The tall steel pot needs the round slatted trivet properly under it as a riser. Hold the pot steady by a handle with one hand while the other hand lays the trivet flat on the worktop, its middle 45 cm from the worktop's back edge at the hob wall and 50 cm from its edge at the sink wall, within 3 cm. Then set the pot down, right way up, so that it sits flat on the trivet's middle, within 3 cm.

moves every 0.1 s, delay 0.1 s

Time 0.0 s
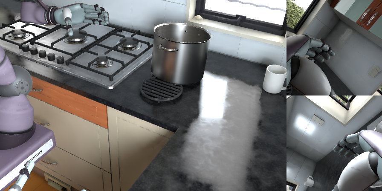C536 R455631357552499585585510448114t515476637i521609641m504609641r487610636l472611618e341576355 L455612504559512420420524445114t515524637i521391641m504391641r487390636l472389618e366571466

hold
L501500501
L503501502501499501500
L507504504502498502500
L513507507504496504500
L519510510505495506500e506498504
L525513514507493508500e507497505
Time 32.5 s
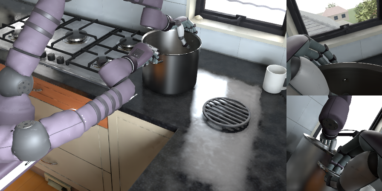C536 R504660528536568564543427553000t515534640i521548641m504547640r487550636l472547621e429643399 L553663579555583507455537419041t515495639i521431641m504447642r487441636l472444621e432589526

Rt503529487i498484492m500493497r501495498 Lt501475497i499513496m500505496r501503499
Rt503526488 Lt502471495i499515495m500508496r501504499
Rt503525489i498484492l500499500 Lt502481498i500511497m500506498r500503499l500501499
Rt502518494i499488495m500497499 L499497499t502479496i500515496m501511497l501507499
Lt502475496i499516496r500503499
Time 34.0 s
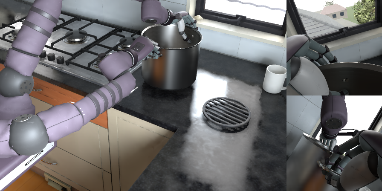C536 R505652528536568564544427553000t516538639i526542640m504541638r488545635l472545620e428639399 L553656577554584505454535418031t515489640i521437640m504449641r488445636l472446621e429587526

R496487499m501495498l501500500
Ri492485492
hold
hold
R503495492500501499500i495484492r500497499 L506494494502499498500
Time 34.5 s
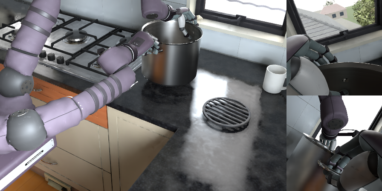C536 R504649528536568564544427553000t515539638i523543640m505540638r488546636l473544620e428635399 L553653577554584504454534418031t514489640i521437640m504448641r487445636l472446621e428587527

R510496484500502499500 L515494484502500498500
R519496473500504500500 L527494470502502498500
R526497466500505500500i497482490r501496498l499501501 L536494460503503498500t505469493l501500500
R529496462500505500500 L541493454503504498500
R531496460500506500500 L542494452503504498500
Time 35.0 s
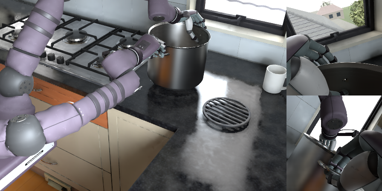C536 R511649520539568562546427551000t515540638i522544641m505540638r488545636l473544620e428637396 L562652568554584502450534420031t514489640i521437640m504449641r487445636l473446621e432589526

R531496460500506500500 L543494451502504498500
R531496460500506500500 L542495451502504498500
R531497460500506500500i496483491r500498499l501500500 L543495450502504498500
R531497459500506500500 L543496450502504498500
R531496460499506500500 L543496449502504498500
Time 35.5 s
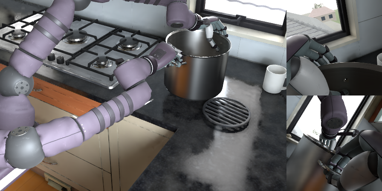C536 R525649504544567559549427547000t515540638i522544641m505540638r488545636l473544621e429641391 L580652547554584498444534425031t515489640i521437640m504449640r487445636l473446621e443596525

R531496460500506500500 L542496450502504498500
R531496461500505500500 L542496450502504497500
R530496461500505500500 L541496451502504497500
R529497463500505500500 L539497453502504497500
R526497467500505500500 L535497457502503498500
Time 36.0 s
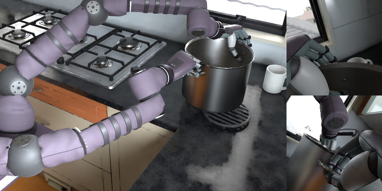C536 R538648489548567556553427543000t515540638i523544641m505540638r488545636l473544620e429646389 L595652529554584494438534429031t515489640i521437640m504449640r488445636l473446621e457607519

R520499473500504500500 L528499465502502498500
R514502479500503500500 L522500472502501497500
R508505485 L514504481
R504508490500502499500 L508505487502500496500
R499511494 L503508492m501509496l499501500
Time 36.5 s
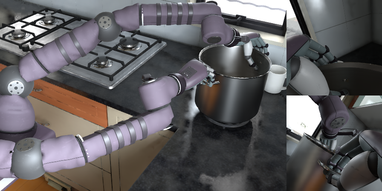C536 R548650478552567553555426540000t515540638i523544641m505540638r488545636l473544620e429650391 L608653514554584491435535433031t515489640i521437640m504449640r488445636l473446621e468617511

R497512497501501499500 L500509496503499497500
R495511498 L499509498
R495508500 L498507499503498497500
R496503499
R496500499
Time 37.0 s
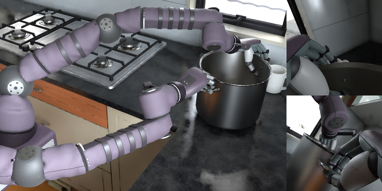C536 R548656477553566553555426538000t515540638i523544641m505540638r488545636l473544620e429655389 L608658512555583492435536434031t515489640i521437640m505449640r488445636l472446621e469618510

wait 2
Rr500498499
hold
R497499500t502514495i497492496m500498499r500499500 L500498500501499498500t502484498i499509497m500505498r500501500
R497498499t500499500i500499500m500499500r501500500 L500498500500500499500t499500500i500501500m500501500r500501500
R497498498t500498500i500502500m500502500r500502500l500502500 L499498500500500500500t500502500i500498500m500498500r500498500l500498500
R496498497t500496500i501503499m500505500r500504500 Lt500503500i500496500m500496500r500496500l500497500
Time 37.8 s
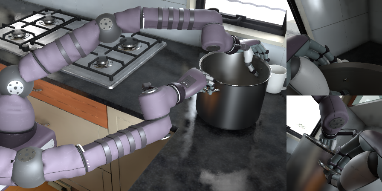C536 R548656477553566553554425538000t515539639i522545642m505540639r488545636l473544620e429655389 L608658512555583491434536434033t515490640i521436641m504448641r487445636l472446621e469618510

R496499496t499491500i500511499m500511501r499511500l500513500 Lt501507499i500490499m500488499r500487500l500487500
R495499496t499484501i500514500m500516502r499521501l500520501 L498498499t500515499i500481500m500471500r500474500l498468499
R496499496i498514500m500514501r500517499l500519500 Lt500510500i500485500m500475499r500478500l501468498
R496499497i498508499m500511500r500509498l500509500 Lt499500500i500493500m500484499l501482499
R496499498i498502499m499506500r500499499l499503500 Lt500494500i500501500m500496500l501498500
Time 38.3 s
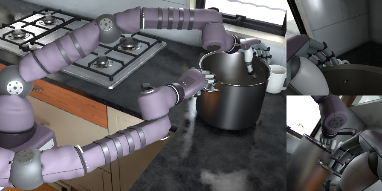C536 R547656476553566553555426538015t515526639i523558641m505554640r487562637l473560621e429655387 L608658512555583491435536434064t515503639i521420641m504426641r487425636l471422621e469619510

Rr500497500 Lt500495500l500504501
R496497498r500497501 L498494499501500499500i500502500m500501500r500499500l500502500
R495495496 L497485498502500498500i500499500m499500500
R492490493 L496472497503500496500
R489487490 L495459497504500495500m500499500
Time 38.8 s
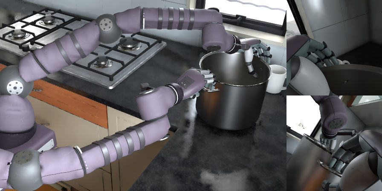C536 R546656475553566553555426539026t515522640i521563640m504562640r487564636l472566621e429654385 L608657512556583492435538434065t515498640i521419641m504418640r487417636l472415620e469618510

R485484488t500488500i500512500m500512501r500511500l500511500 L492451497504500494500t500512500i500488500m500488500r500488500l500488500
R484483486t500483500i500517500m500516501r500512500l500516500 L487449496504500494500t500513500
R481483485m500514500r500512500l500514500 L475451495504500494500t500510500m500491500l500492500
R477482484r500508500 L460457493l500498500
R472480482 L445463492502500497500
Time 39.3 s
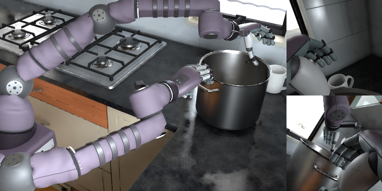C536 R541650470553566553555426538056t515507640i521578641m504577641r487575636l472580621e427648376 L605639511562578496438546436089t515510640i521407641m504406641r487405636l472403620e463608509

R468478479 L435467491
R464476476 L431469491
R461474474 L429470491
R462476475 L434473491
R466479479 L443477492
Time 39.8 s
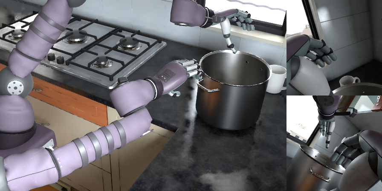C536 R529642462553566553554425538059t515505640i521579640m504579640r487580636l472582621e419635361 L582625508565576498440549437090t515511640i521406641m504406641r487405636l472402621e441585510

R475486485 L459483493501500501500
L477491496
R494496496 L490496498
L497499499500500500500
L498498499
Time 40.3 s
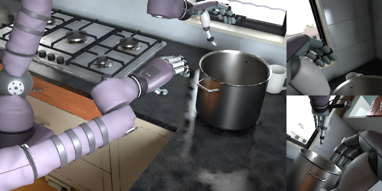C536 R520636456553566553555426538059t515505640i521580640m504579640r487580636l472582621e412627353 L566619506564577499440549437090t515511640i521406641m504406641r487405636l472402621e426576507

hold
hold
hold
hold
hold
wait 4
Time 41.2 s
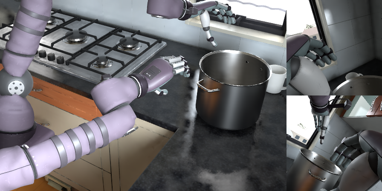C536 R520636456553566553555426539059t515505640i521580640m504579640r487580636l472582621e412627353 L566619506564576498440549437090t515511640i521406641m504406641r487405636l472402621e426576507

R498499500
hold
hold
hold
hold
